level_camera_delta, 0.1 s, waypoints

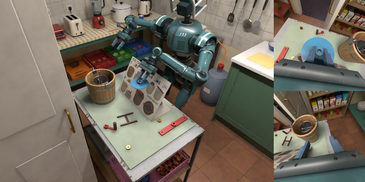R -164 690 1355, -61 64 -47, -61 0 79, 65. L 16 736 975, -52 72 -45, -66 0 75, 25. Base. Camera 1835, 0 64 77, 100 0 0

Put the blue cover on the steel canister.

R500500500501500501500 L500500500500501500475 B498459510
